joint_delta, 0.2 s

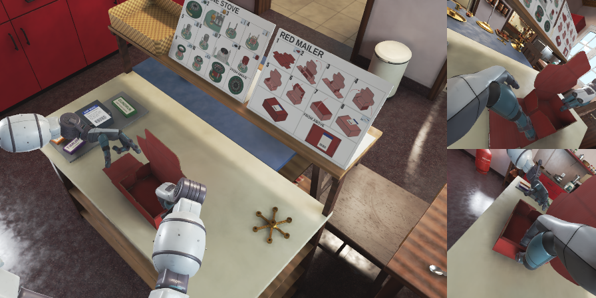R joints 41 36 -41 96 73 -70 -50, 605 -115 58, 1 0 -100, 13 99 0, 0, tips 23 46 152, 28 70 154, 9 56 79. L joints 29 45 -35 81 127 -43 -12, 633 204 69, -19 -92 -35, -98 18 6, 76, tips 21 7 153, 22 -125 154, 8 -54 93. Torso joints 547. Base. Camera 181 -788 1302, 47 45 -76, 69 -72 0

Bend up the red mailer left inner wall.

R500500499499500500499500t504523491i501478490m500500500 L529505486488472457474488t500492501i500510501m500500501 B500500500
